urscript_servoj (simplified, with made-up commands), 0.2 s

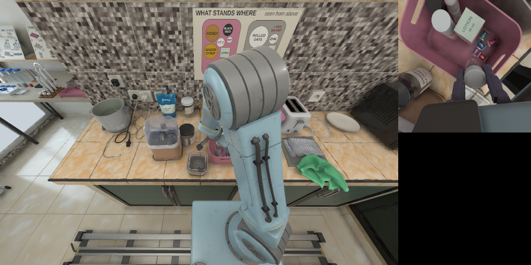R joints -47 22 -28 132 -40 24 90, 445 88 1008, 29 -28 -91, -69 -73 0, 31. Torso joints 573. Base. Head 0 49. Camera 18 185 1558, 66 0 -75, 0 -100 0
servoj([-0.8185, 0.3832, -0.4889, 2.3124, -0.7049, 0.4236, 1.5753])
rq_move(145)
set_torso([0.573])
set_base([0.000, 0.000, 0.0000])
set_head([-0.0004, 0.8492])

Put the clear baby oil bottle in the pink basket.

servoj([-0.8183, 0.3815, -0.4882, 2.3117, -0.7050, 0.4262, 1.5727])
rq_move(255)
